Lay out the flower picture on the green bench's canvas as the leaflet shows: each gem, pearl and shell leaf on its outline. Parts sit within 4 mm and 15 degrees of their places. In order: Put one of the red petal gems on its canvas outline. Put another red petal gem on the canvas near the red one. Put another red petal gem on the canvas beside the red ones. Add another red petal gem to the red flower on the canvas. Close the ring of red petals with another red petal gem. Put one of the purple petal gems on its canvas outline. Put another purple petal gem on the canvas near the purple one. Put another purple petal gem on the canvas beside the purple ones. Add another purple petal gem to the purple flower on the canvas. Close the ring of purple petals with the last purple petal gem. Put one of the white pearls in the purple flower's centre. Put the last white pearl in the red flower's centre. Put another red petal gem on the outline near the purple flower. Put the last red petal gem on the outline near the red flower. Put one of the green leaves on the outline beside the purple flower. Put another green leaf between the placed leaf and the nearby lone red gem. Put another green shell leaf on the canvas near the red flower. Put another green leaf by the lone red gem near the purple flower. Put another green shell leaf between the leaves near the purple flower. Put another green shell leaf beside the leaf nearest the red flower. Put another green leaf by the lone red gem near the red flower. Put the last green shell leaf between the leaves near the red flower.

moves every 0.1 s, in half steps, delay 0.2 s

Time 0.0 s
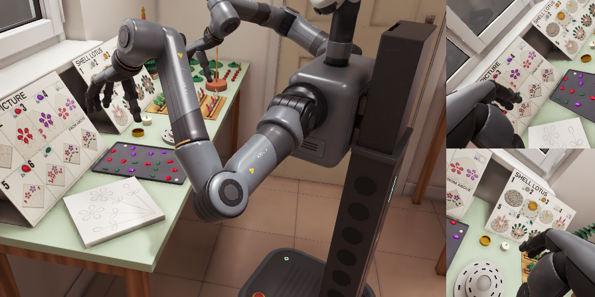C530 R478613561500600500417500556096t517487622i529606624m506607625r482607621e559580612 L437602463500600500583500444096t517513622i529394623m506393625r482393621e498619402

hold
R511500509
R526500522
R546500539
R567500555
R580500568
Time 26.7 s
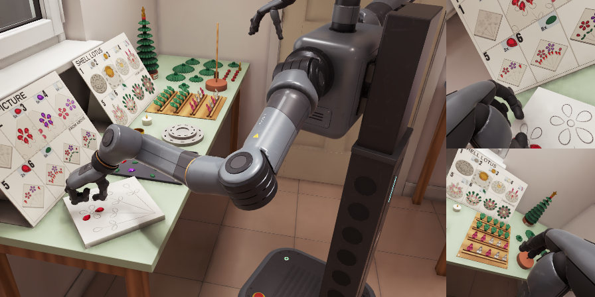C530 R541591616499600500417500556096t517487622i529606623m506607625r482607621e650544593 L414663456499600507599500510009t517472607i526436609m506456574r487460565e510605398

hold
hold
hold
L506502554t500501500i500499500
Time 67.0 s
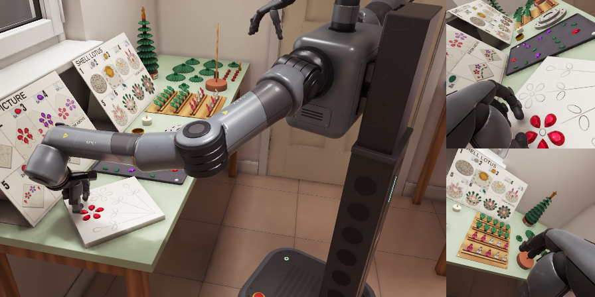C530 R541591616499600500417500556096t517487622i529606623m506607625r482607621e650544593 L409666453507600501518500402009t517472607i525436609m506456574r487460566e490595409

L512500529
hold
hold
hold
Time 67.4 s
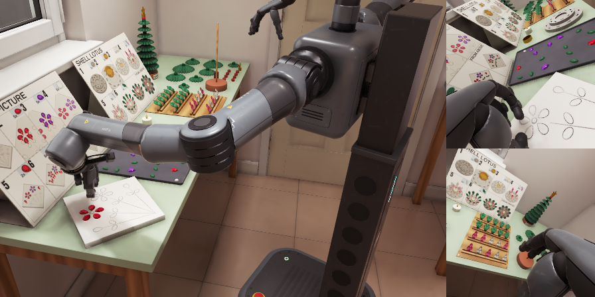C530 R541591617499600500417500556096t517487622i529606623m506607625r482607621e650544593 L413663464506600501528500404009t517472607i525436609m506456574r487459566e492591406

L516500539501492498500t500501500i500498500
L531500577500482500500
L538500592500480500500e496478500
L537502593500480500500
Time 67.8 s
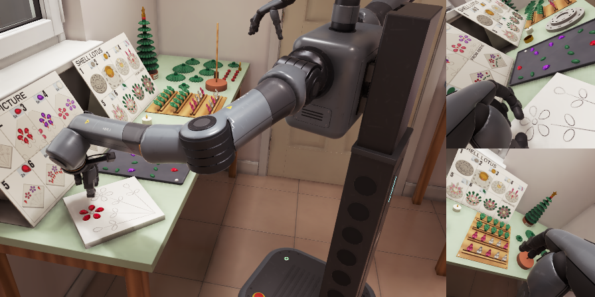C530 R541591616499600500417500556096t517487622i529606623m506607625r482607621e650544593 L414663467507600502530500405009t517472607i526436609m506456574r487459566e492591406

L534510591500478500500
L535516589500478500500
L533518586500480500500
L529520581502480501500
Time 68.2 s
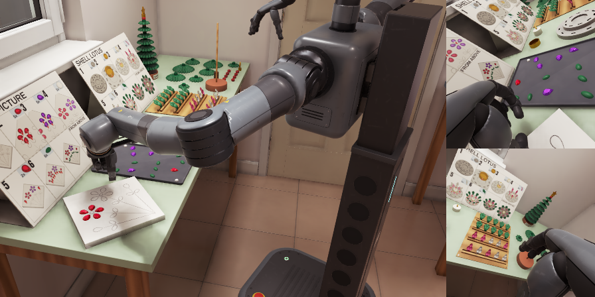C530 R541591616499600500417500556096t517487622i529606623m506607625r482607621e650544593 L421664487507600503544499410010t517472607i526434609m506456574r487459566e490589407

L524520563502482501500
L517518544502486501500
L509510523502492501500
L503504507
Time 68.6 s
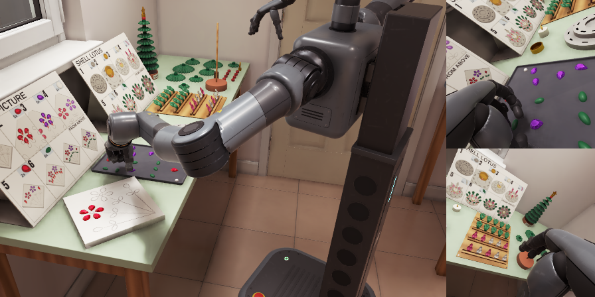C530 R541591616499600500417500556096t517487622i529606623m506607625r482607621e650544593 L427669504506600504556499417010t517472607i526434609m506456574r487459566e488598411

hold
hold
L500514500500498500500
L498528499
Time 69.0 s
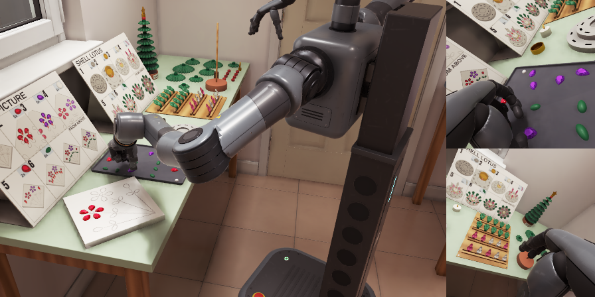C530 R541591616499600500417500556096t517487622i529606623m506607625r482607621e650544593 L428670506506600504559500419010t517472607i526434609m506456574r487459566e489601412

L499528497
L499520497
L500512500
L500508500
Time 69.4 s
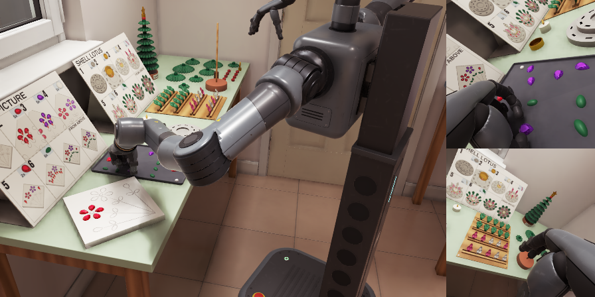C530 R541591616499600500417500556096t517487622i529606623m506607625r482607621e650544593 L428674506506600504560500420010t517472607i526434609m506456574r487459566e489603413

L501510498
Lt500501501
hold
hold
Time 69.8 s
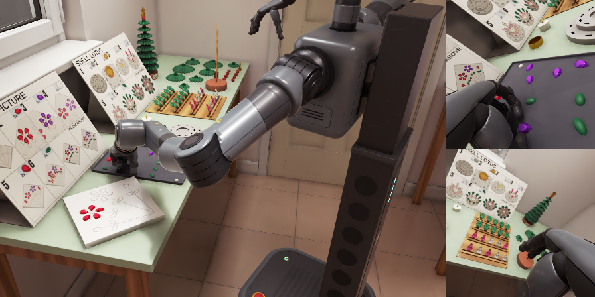C530 R541591616499600500417499556096t517487622i529606623m506607625r482607621e650544593 L428675506506600504560500420010t517472607i526434609m506456574r487459566e489604413

Lt500495500i499505500
hold
Li499505500
Li499505500
Li499505500
